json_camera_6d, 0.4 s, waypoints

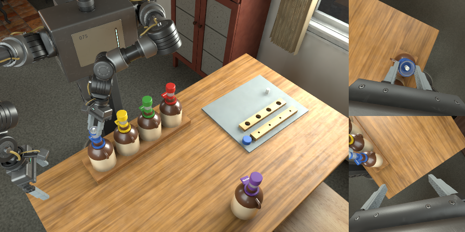R -406 197 942, 24 57 78, 28 73 -62, 110. L -321 55 1220, -26 84 48, -78 -47 41, 41. Base. Camera 1234, 0 -65 -76
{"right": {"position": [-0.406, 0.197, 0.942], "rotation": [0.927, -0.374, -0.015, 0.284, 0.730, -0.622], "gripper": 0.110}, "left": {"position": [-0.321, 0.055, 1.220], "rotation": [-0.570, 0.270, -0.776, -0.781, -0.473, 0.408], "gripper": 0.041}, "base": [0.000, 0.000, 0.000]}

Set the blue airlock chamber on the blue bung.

{"right": {"position": [-0.406, 0.197, 0.942], "rotation": [0.927, -0.375, -0.015, 0.284, 0.729, -0.623], "gripper": 0.110}, "left": {"position": [-0.322, 0.063, 1.229], "rotation": [-0.570, 0.270, -0.776, -0.781, -0.473, 0.408], "gripper": 0.035}, "base": [0.000, 0.000, 0.000]}
